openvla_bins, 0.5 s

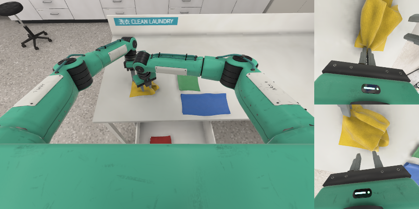R -63 -98 764, 0 41 91, 87 -45 20, 36. L -148 -165 843, 4 82 57, 2 57 -82, 3. Base. Head 0 60. Camera 1492, 0 -49 -87

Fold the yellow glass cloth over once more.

100 136 134 131 154 186 84 128 128 128 128 128 128 13 128 128 128 128 128
